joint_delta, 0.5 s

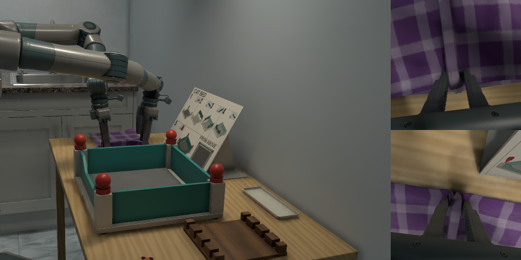R joints 82 -2 -106 50 101 -78 51, 680 47 19, -14 0 -99, 1 -100 0, 30. L joints 95 16 -123 113 -109 60 -77, 521 44 19, 14 0 -99, 0 -100 0, 30. Torso joints 705. Base. Camera 162 -1752 565, 38 89 -25, 93 -38 5

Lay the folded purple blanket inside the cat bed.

R507506504512501495502482 L508502504507510507502480 B500500500
